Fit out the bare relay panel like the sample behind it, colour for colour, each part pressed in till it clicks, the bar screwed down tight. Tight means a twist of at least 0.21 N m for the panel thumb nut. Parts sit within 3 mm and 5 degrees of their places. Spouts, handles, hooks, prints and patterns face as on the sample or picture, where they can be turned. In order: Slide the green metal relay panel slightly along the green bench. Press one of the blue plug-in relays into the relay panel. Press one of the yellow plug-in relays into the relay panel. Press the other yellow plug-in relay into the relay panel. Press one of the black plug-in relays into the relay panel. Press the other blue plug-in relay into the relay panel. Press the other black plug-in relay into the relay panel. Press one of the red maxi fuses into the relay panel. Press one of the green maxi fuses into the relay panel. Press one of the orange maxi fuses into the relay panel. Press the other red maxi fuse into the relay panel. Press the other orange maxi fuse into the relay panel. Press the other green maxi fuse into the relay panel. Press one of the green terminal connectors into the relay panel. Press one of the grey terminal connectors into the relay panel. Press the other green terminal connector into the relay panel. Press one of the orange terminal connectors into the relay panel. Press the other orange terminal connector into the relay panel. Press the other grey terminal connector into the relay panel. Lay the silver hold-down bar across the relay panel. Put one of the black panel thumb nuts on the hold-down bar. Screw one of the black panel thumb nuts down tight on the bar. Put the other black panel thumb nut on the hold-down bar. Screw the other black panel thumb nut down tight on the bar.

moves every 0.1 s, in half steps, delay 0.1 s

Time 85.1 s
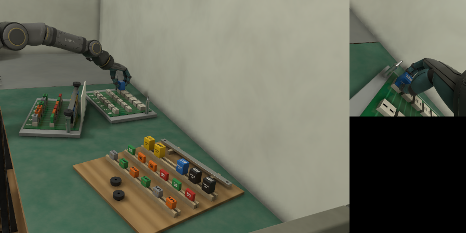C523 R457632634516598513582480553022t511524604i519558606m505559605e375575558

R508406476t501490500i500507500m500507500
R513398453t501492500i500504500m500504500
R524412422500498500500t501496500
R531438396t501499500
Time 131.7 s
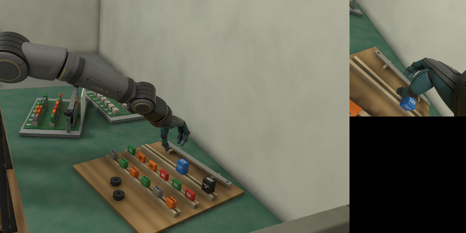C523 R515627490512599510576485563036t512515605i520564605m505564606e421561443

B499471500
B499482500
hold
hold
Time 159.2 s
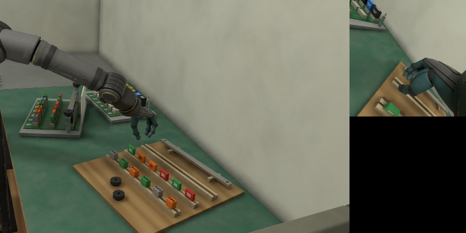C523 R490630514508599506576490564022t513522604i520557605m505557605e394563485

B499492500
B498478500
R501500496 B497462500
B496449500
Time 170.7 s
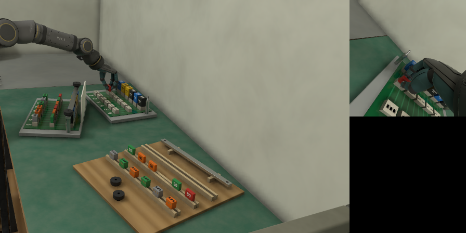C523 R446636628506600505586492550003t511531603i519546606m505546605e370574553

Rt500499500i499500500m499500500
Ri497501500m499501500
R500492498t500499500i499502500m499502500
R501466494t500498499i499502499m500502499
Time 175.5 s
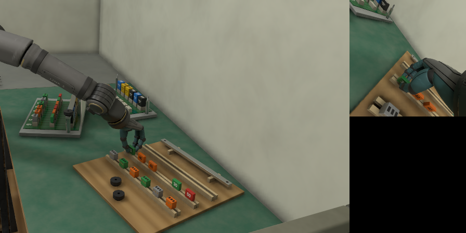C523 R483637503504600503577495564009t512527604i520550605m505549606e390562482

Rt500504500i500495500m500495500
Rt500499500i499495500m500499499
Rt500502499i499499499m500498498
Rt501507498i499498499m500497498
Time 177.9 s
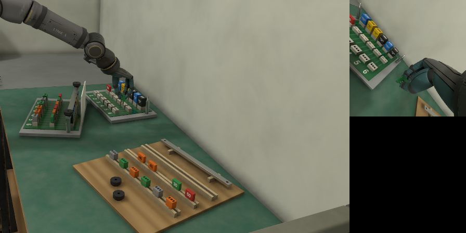C523 R466617565504600503581495558005t513529604i520547605m505546605e378544514

R463490635500506500500
R463490635
R465490635500504500500
R465490635500504500500
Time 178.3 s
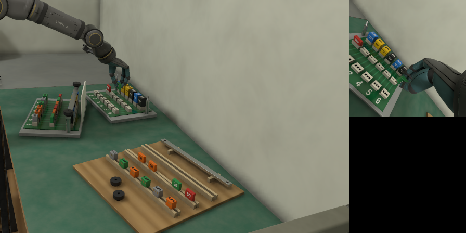C523 R460615588504600503583495556005t513529604i520547605m505546605e375548528

R465492635500504500500
R464504633500504498500
R465522625502504498500
R474548597t500510497i499496499
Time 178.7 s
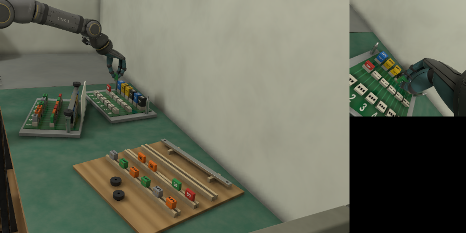C523 R454616611504600502584495554005t513529604i520547605m505546605e373558542

R484564564502502500500
R492552530
R498528511
hold
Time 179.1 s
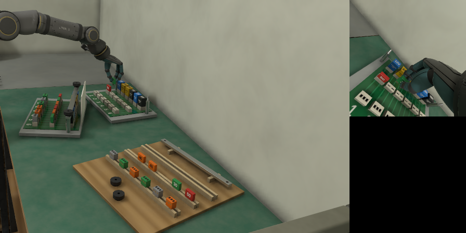C523 R451624619504600503585495553005t512529604i520547605m505546606e373566547

hold
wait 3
R501498496
hold
hold
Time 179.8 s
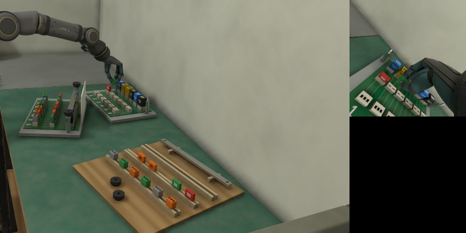C523 R451624619505600503585495553005t512529604i520547605m505546606e373566547

hold
R498520500498496500500
R496540501498490502500
R496552501
R500546498
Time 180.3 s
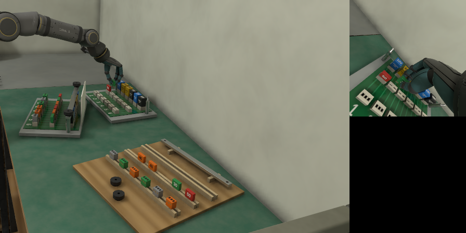C523 R451628619504600502583495556005t512529604i520547605m505546606e374568547

R500528498
hold
hold
hold
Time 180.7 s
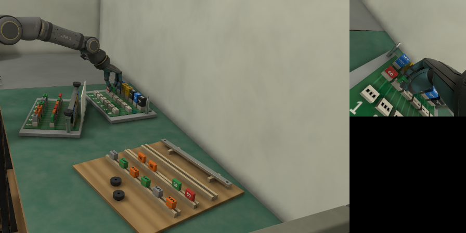C523 R451633619504600503582496557005t512529604i520547605m505546606e375569547

R502508498t500513496i499494498m500494497
R500514498t501522491i498489495m500489494
R500522498t503530485i497485493m499485491
R500526498
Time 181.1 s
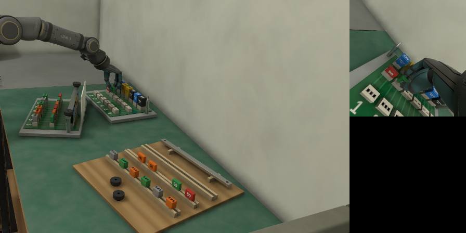C523 R451634619504600503582495557003t512530604i520546605m506546605e375569548

R500530498t503530484
R500534498
R500534498
Rt504530484m498485491
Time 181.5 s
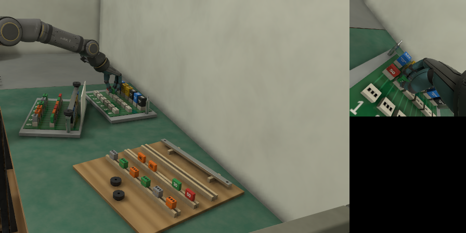C523 R451636619504600503582495556003t513530604i523545605m506545605e375570548

hold
hold
R498514498
R498506498
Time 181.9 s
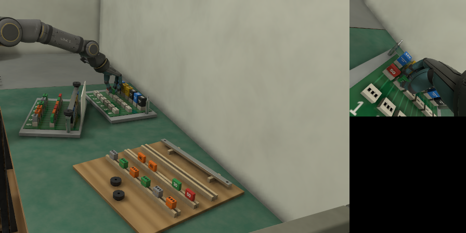C523 R451636619504600503582495557003t513530604i523546605m505545604e375570548

R498498498
R498494498t503524489i494489495m500488494
Rt501508497i498496499m500496498
R500498498t500499500i501500500m501500500
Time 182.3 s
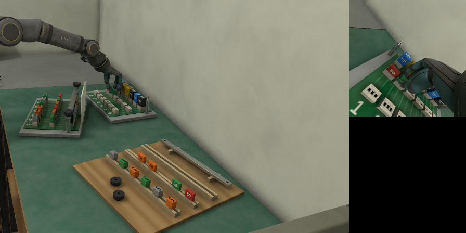C523 R451635620503600502582496557004t512530604i521546605m502546605e375570548

R500498498i501501500m502501500
R500492498t500498500i501501499m501501499
R499466496t500498500i500502499m500502499
R504438487t500495500i501507499m500506499
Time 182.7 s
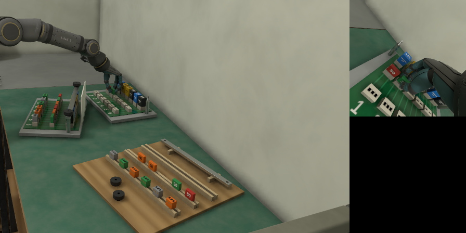C523 R451634619503600502582496557009t513527604i524549605m504548605e375569548

R514422455t500494500i500510500m500510500
R525428420500498498500i498508500m501508500
R534452390i497503501m501504501
R537474375
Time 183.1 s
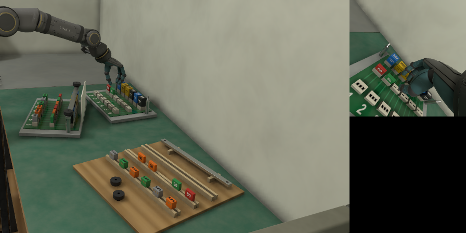C523 R454622609504600503582495557023t513522604i522558605m505557605e375558541

R540492368500498500500t500500501
R542498368502498500500i499500500
R542500368502496500500i499500500
R542500368
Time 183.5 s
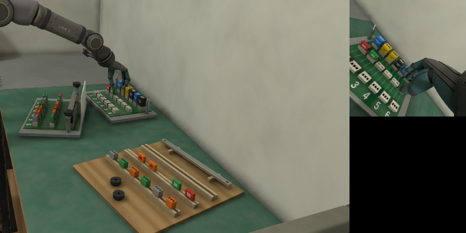C523 R461622587505600503581494558023t512522605i520557605m505557605e378549527

R541500366500496500500
R541500366502496498500
R542500368
R542500368
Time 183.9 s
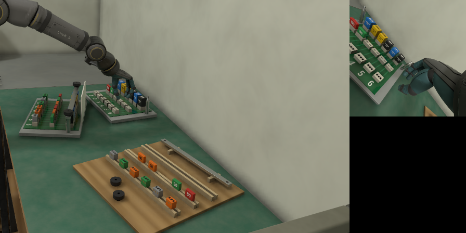C523 R468622564506600504580493560023t513522605i520557606m505557605e381547512

R540502368500498500500
R542502368502496500500
R542502368
R542500368502496498500
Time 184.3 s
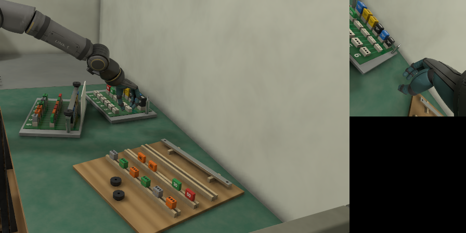C523 R476622542506600505579492561023t513522605i520557606m505557605e384549498

R540502368
R540502368
R540502368502498500500
R540504368
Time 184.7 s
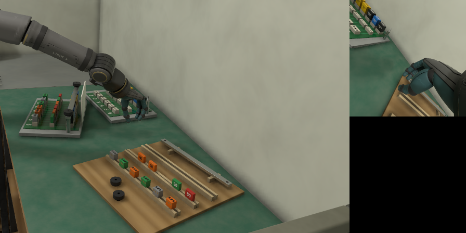C523 R483622519507600506578491562023t513522605i520557606m505557605e387554487

R540510370502498498500
R539522374500498498500
R532540400
R523554428500498500500
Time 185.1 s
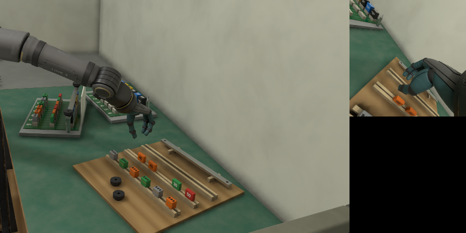C523 R489625498508599507577490564023t513522605i520557606m505557605e391565480

R511544463
R505524483
hold
hold
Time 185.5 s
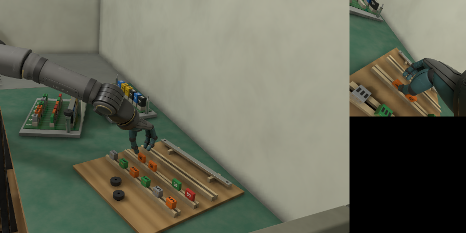C523 R491631493508599507576490564023t513522605i520557606m505557605e393571478

hold
hold
R500500502
R501500504
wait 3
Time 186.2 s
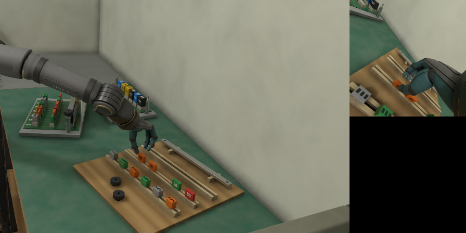C523 R491631493508599507576490564023t513522605i520557606m505557605e393571479

R502514500
R502528500
R502536500500502500500
R502532500
hold
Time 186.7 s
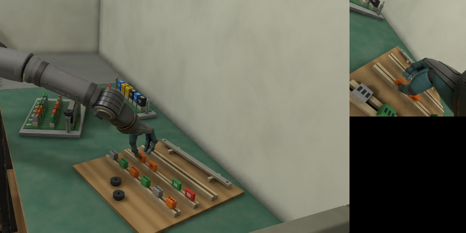C523 R491635493508599507577490564023t513522605i520557606m505557605e394573478

R500510500
hold
Rt500504500i500496500m500497500
Rt500506500i500494500m500495500
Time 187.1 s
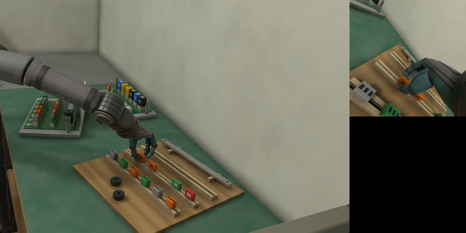C523 R491637493508599507577490563023t513522605i520557606m505557605e394574478

R500498500t500506500i500494500m500495500
Rt500506500i500494500m500495500
Rt500506500i500494500m500495500
Rt500506500i500494500m500495500
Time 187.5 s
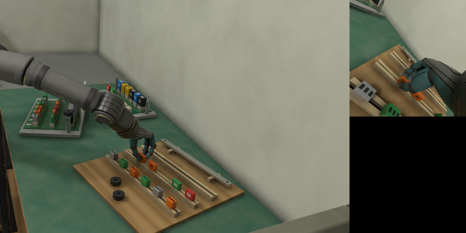C523 R491637493508599507577490563009t513529605i520550606m505551605e394574478

Rt500501500i500498500m500494500
Rt500504498i499497499m500499499
Rt501509497i499495498m500498498
Rt501514495i499494497m500497497
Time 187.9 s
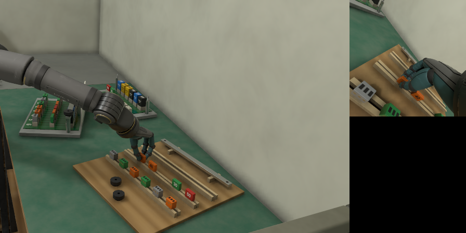C523 R491637493508599507577490563006t512529605i520547606m505548606e394574478

Rt502514496m500495498
hold
Ri498494498m499495498
hold
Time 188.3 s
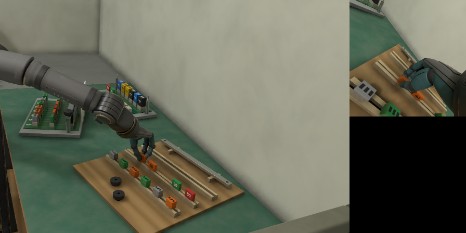C523 R491637493508599507577490563005t513531605i521548605m506548605e394574478

hold
R501470504
R498440509
R492414532
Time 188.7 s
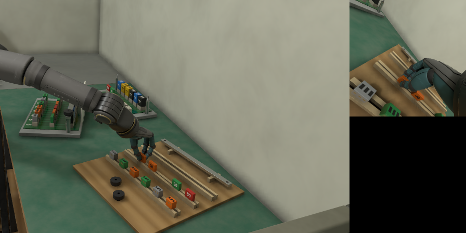C523 R491635493508599507577490563005t513531605i520548606m505548605e393572479

R481412561
R473430593500502500500
R467452612
R465474623500504500500
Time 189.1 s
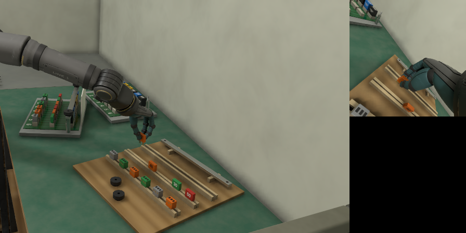C523 R488622504508599506577490563005t513531605i520548606m505548605e389559483

R463484625500504500500
R463490627500504500500
R463490627500504500500
R463492627
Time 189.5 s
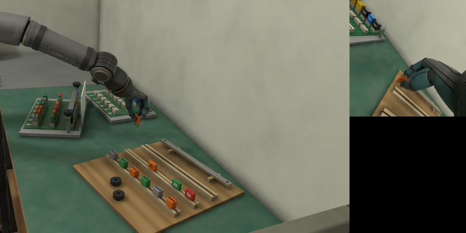C523 R482619525508599506579490561005t513531605i520548606m505548605e385551492

R463490627500504500500
R461490628500504500500
R461490628500506500500
R461492628t501512496
